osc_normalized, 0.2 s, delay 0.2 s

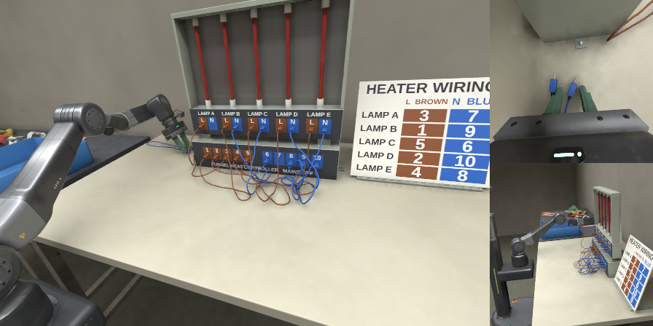R 804 -4 22, -1 -42 -91, -100 4 0, 32. Base. Camera -26 -640 430, 82 35 -45, 35 -93 -9

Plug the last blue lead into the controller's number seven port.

[0.000, 0.001, -0.002, 0.000, 0.000, 0.000, 1.00, 0.000, 0.000, 0.000]
